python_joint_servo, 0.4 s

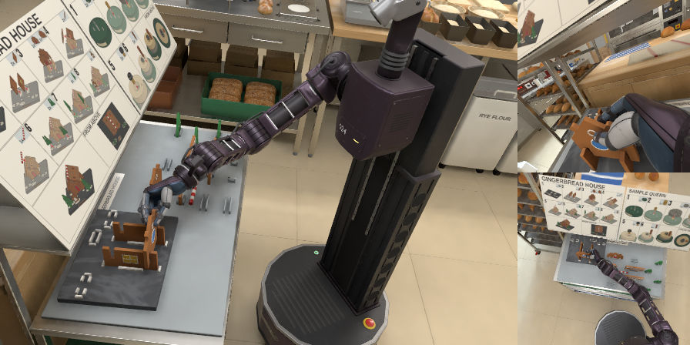R joints 48 7 -38 78 11 -51 99, 689 41 128, 46 75 -47, 84 -54 -6, 3, tips 12 31 104, 20 46 106, 5 47 105, -9 36 47, -18 35 43. Torso joints 636. Base. Camera 859 720 855, -42 -65 -63, -88 46 11
arm.servo_j([0.845, 0.127, -0.658, 1.358, 0.185, -0.891, 1.728])
arm.gripper.move(0.003)
arm.move_thumb(0.012, 0.031, 0.104)
arm.move_index(0.020, 0.046, 0.106)
arm.move_middle(0.005, 0.047, 0.105)
arm.move_ring(-0.009, 0.036, 0.047)
arm.move_little(-0.018, 0.035, 0.043)
torso.move(0.636)
base.move(0.000, 0.000, 0.000)

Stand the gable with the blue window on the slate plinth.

arm.servo_j([0.829, 0.123, -0.659, 1.345, 0.173, -0.867, 1.729])
arm.gripper.move(0.000)
arm.move_thumb(0.013, 0.044, 0.100)
arm.move_index(0.019, 0.039, 0.104)
arm.move_middle(0.005, 0.041, 0.102)
